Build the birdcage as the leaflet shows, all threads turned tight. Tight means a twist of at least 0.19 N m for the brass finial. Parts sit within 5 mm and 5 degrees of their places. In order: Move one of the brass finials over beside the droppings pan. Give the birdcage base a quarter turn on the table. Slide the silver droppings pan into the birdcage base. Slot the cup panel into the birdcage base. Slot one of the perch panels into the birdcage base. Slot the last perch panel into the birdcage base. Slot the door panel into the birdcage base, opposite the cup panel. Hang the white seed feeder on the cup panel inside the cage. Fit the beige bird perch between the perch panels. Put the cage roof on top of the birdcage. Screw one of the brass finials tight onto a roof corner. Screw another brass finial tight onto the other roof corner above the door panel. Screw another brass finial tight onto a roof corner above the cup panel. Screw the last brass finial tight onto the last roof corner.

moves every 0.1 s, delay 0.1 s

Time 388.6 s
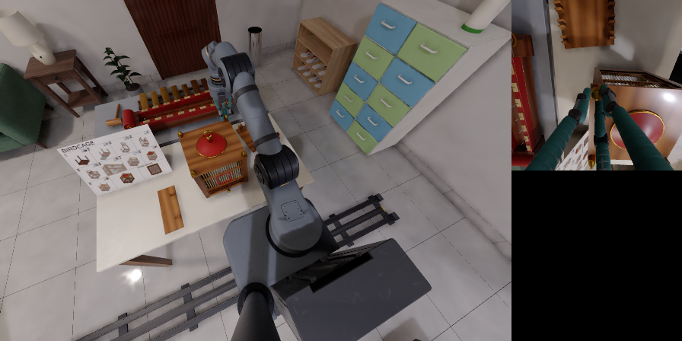C560 R463667424500600500595500467023e486579372

hold
R499500500
hold
R498501500
hold
R498502499
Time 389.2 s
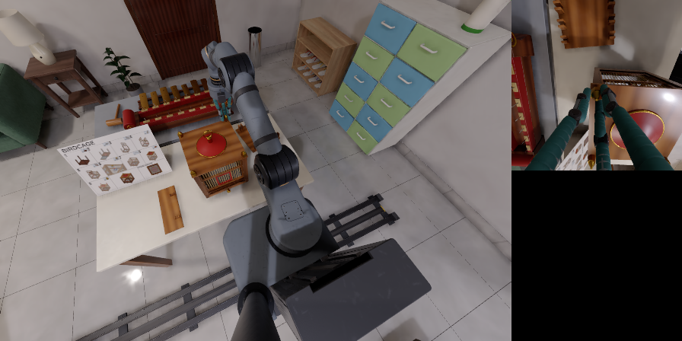C560 R462667424500600500595500467023e486579373

R499502499
R500502498
hold
R501502499
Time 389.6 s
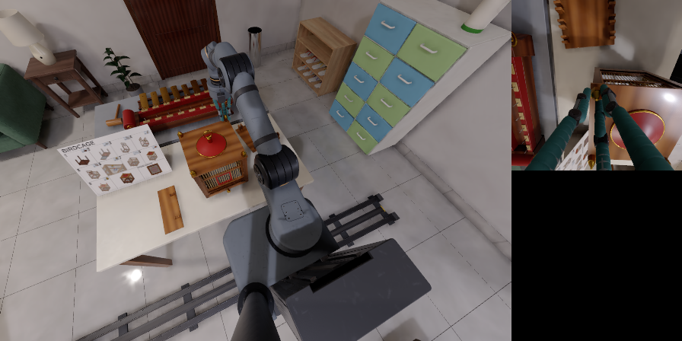C560 R462667424500600500595500467023e486579372

R502502500
R501502501
R501502502
R500502502
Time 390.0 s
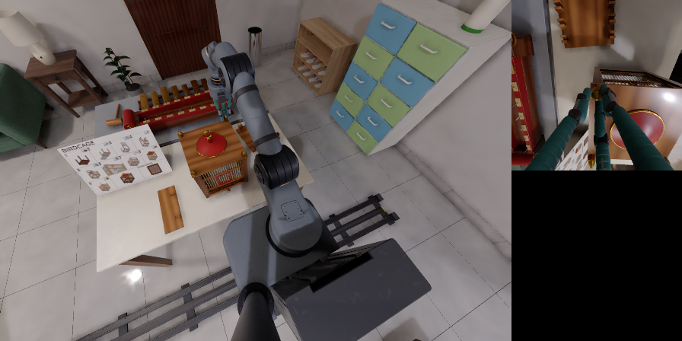C560 R462667424500600500595500467023e486579373

R499502502
R498502501
hold
hold
hold
